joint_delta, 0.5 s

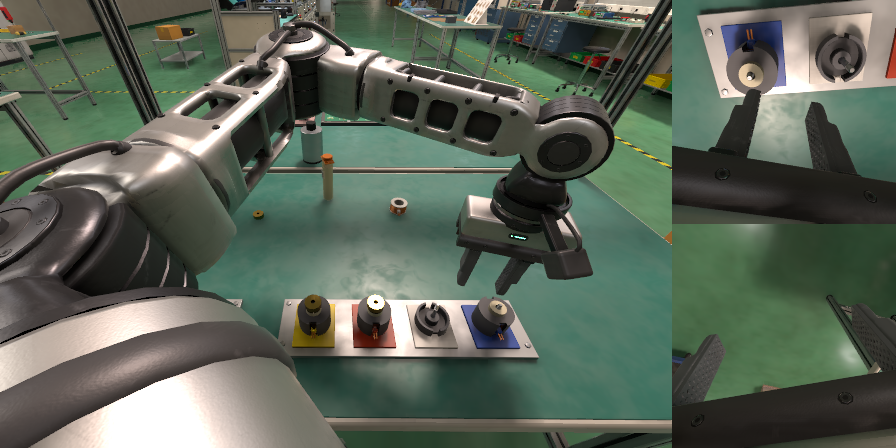R joints 42 106 -6 114 -61 116 -145, 250 -421 282, 0 1 -100, 20 98 1, 110. L joints 100 34 -98 108 97 -85 103, 407 105 93, 0 0 -100, -51 86 0, 40. Torso joints 325. Base. Head 49 41. Camera 96 63 406, 50 56 -66, 75 -66 0

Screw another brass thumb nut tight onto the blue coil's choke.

R502499497501499500500500 L518784479637477476356500 B500500500
